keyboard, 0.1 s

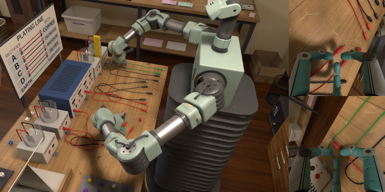R -108 950 1326, 7 82 56, -10 57 -82, 23, tips 0 -20 133, 17 10 133, -17 10 133. L -68 959 772, 29 81 51, 39 -59 71, 23, tips 0 19 132, 17 -10 133, -17 -10 132. Base. Camera 1829, 4 69 72, 100 -6 0

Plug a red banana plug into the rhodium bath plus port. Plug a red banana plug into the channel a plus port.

R> f1
